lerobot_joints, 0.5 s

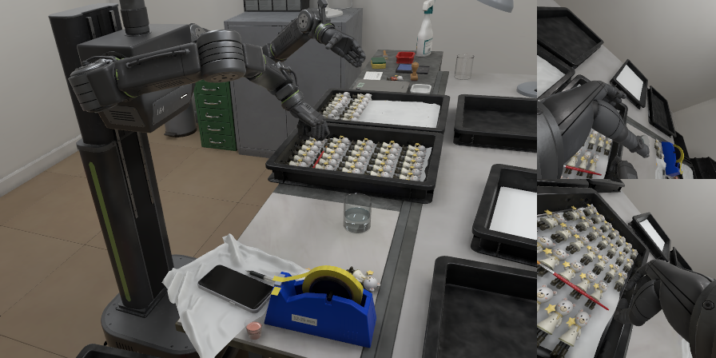R joints 105 -7 -115 92 66 -73 108, 481 123 107, 0 -4 -100, 100 -3 0, 9, tips 14 23 90, 15 52 90, 5 36 62, -8 34 55, -18 33 49. L joints 28 60 -3 114 85 -56 89, 538 253 326, 26 -95 -19, -89 -31 33, 81, tips 13 10 103, 18 -89 104, 3 -89 105, -11 -90 102, -24 -88 86. Torso joints 636. Camera 835 -1004 647, -35 80 -48, 93 37 -6
{"right_j1.pos": 104.6, "right_j2.pos": -6.9, "right_j3.pos": -115.3, "right_j4.pos": 92.3, "right_j5.pos": 66.2, "right_j6.pos": -72.5, "right_j7.pos": 108.4, "right_grip.pos": 11, "right_thumb_x.pos": 14.3, "right_thumb_y.pos": 22.9, "right_thumb_z.pos": 89.9, "right_index_x.pos": 15.1, "right_index_y.pos": 52.1, "right_index_z.pos": 90.1, "right_middle_x.pos": 5.3, "right_middle_y.pos": 36.2, "right_middle_z.pos": 61.7, "right_ring_x.pos": -8.4, "right_ring_y.pos": 33.6, "right_ring_z.pos": 55.2, "right_little_x.pos": -17.9, "right_little_y.pos": 33.1, "right_little_z.pos": 49.5, "left_j1.pos": 28.1, "left_j2.pos": 60.1, "left_j3.pos": -3.3, "left_j4.pos": 114.1, "left_j5.pos": 84.9, "left_j6.pos": -55.9, "left_j7.pos": 89.4, "left_grip.pos": 100, "left_thumb_x.pos": 12.6, "left_thumb_y.pos": 10.3, "left_thumb_z.pos": 103.3, "left_index_x.pos": 17.8, "left_index_y.pos": -89.0, "left_index_z.pos": 104.3, "left_middle_x.pos": 3.3, "left_middle_y.pos": -89.5, "left_middle_z.pos": 105.3, "left_ring_x.pos": -10.6, "left_ring_y.pos": -90.1, "left_ring_z.pos": 102.1, "left_little_x.pos": -23.7, "left_little_y.pos": -87.9, "left_little_z.pos": 85.8, "t1.pos": 636.1}

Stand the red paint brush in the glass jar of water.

{"right_j1.pos": 101.4, "right_j2.pos": -7.3, "right_j3.pos": -113.8, "right_j4.pos": 90.7, "right_j5.pos": 63.5, "right_j6.pos": -74.3, "right_j7.pos": 107.7, "right_grip.pos": 11, "right_thumb_x.pos": 14.6, "right_thumb_y.pos": 24.7, "right_thumb_z.pos": 89.9, "right_index_x.pos": 14.6, "right_index_y.pos": 54.7, "right_index_z.pos": 92.1, "right_middle_x.pos": 5.1, "right_middle_y.pos": 36.6, "right_middle_z.pos": 62.6, "right_ring_x.pos": -8.4, "right_ring_y.pos": 33.6, "right_ring_z.pos": 55.6, "right_little_x.pos": -17.5, "right_little_y.pos": 32.9, "right_little_z.pos": 50.4, "left_j1.pos": 28.1, "left_j2.pos": 60.1, "left_j3.pos": -3.3, "left_j4.pos": 114.1, "left_j5.pos": 84.9, "left_j6.pos": -55.9, "left_j7.pos": 89.5, "left_grip.pos": 100, "left_thumb_x.pos": 12.6, "left_thumb_y.pos": 10.3, "left_thumb_z.pos": 103.3, "left_index_x.pos": 17.8, "left_index_y.pos": -89.0, "left_index_z.pos": 104.3, "left_middle_x.pos": 3.3, "left_middle_y.pos": -89.5, "left_middle_z.pos": 105.3, "left_ring_x.pos": -10.6, "left_ring_y.pos": -90.1, "left_ring_z.pos": 102.1, "left_little_x.pos": -23.7, "left_little_y.pos": -87.9, "left_little_z.pos": 85.8, "t1.pos": 635.9}
